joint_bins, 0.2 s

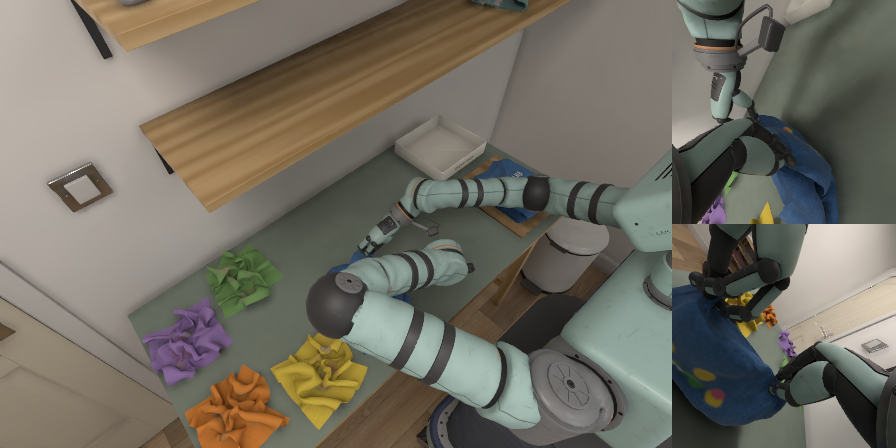R joints 69 17 -49 78 84 -56 -18, 543 135 898, 26 26 -93, 4 96 28, 0, tips 17 36 104, 18 49 106, 3 47 103. L joints 109 58 -108 135 77 -83 121, 409 135 899, -9 19 -98, -97 18 13, 0, tips 11 -49 100, 17 -37 101, 3 -57 105. Torso joints 216. Base. Camera 127 509 1720, 52 -35 -78, -63 -78 -7

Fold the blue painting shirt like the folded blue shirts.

123 134 129 132 134 127 122 0 128 128 128 128 128 128 128 128 128 128 113 126 124 126 121 141 0 128 128 128 128 128 128 128 128 128 126 128 128 128
